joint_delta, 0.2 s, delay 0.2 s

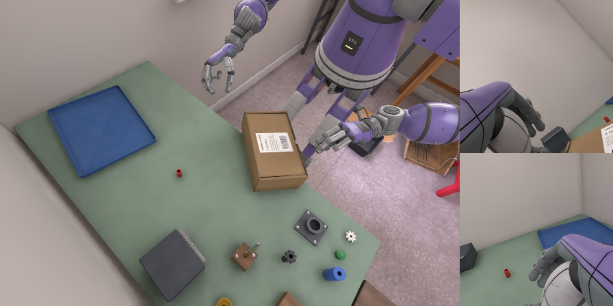R joints -1 42 -1 138 16 -53 86, 413 -203 180, 39 59 -71, 83 -56 0, 31, tips 15 24 124, 24 70 125, 6 70 125, -10 40 66. L joints -3 62 -39 135 -80 -42 109, 345 144 169, 71 -25 -66, -62 23 -75, 22, tips 15 -28 125, 23 -65 126, 6 -65 125, -10 -40 66. Torso joints 467. Base. Camera 818 166 686, -44 -30 -85, -70 71 11

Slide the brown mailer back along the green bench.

R500500500500500500500501m499500499r500500500 L466497425459317551600501t500500500m500499500r500500500 B500500500
